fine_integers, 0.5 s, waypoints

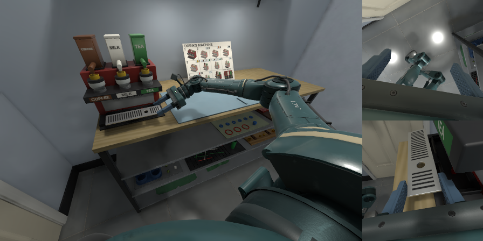R 558 -228 70, 23 87 -43, 97 -20 12, 57. L 340 400 192, 0 -1 -100, 65 -76 1, 110. Base. Head -34 38. Camera 101 -48 373, 65 -44 -62, -56 -83 0
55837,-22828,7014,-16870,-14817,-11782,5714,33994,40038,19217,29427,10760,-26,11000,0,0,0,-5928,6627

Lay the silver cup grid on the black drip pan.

57559,-22061,5839,-16850,-14798,-11719,4762,33958,40012,19257,29424,10757,-22,11000,3,-7,-1,-5908,6622
